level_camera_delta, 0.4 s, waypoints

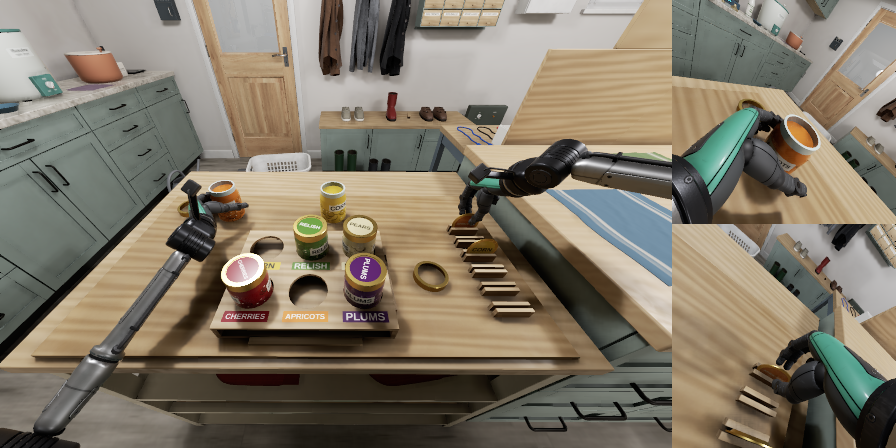R 337 360 436, 2 100 1, 0 -1 100, 22, tips 15 28 124, 23 65 125, 6 65 125, -10 40 66, -21 39 60. L -305 368 510, 34 36 87, 93 1 -37, 96, tips 15 11 123, 21 -105 124, 4 -106 126, -12 -106 122, -28 -104 103. Base. Head 0 30. Camera 434, 0 67 75, 100 0 0

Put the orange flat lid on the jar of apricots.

R500500500500500500486t500507500i500490500m500493500r499500500l499500500 L500500500500500500485t500487502i500512501m500510499r500507499l500504502 B500500500
